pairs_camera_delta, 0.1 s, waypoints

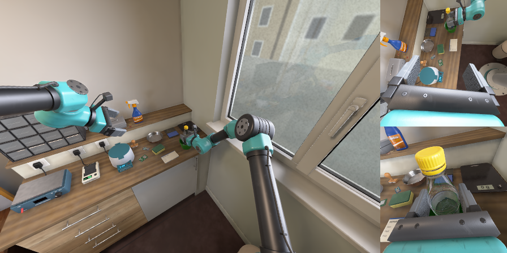R -32 65 969, -60 -32 73, 79 -37 49, 61. L -309 -15 559, 45 17 88, 50 77 -40, 94. Camera 735, 0 -81 -59

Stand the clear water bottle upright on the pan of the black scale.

R: position x=+0 y=+0 z=-1 rotation rx=+0.0 ry=+0.1 rz=+0.1 grip=-6
